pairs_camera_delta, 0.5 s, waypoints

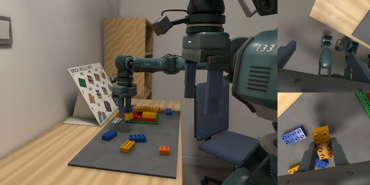R -59 86 940, -1 98 20, 59 -16 80, 30. L 115 13 428, -2 98 20, -8 -20 98, 110. Base. Camera 368, 2 -98 -20

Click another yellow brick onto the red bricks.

R: position x=+35 y=-19 z=+111 rotation rx=+0.0 ry=-19.9 rz=-4.8 grip=-30 | L: position x=+0 y=+0 z=+0 | base forward=+0 left=+0 turn_left=+0.0
